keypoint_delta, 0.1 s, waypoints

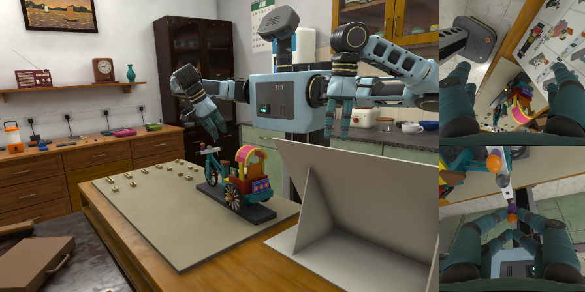R -13 183 983, 43 89 18, -38 -1 92, 7, tips 18 -11 130, 19 12 130, -19 7 130, -19 -4 130. L 294 143 719, -8 100 4, -38 0 -92, 112, tips 19 66 131, 19 -66 131, -19 -66 131, -19 66 131. Base. Camera 404, -1 23 97, 100 6 0

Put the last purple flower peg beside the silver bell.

R503508493498500508502500495t500508497i500486494m500487494r500513493 L500500501501499498497500500i500499500m500499500r500500500 B500500500
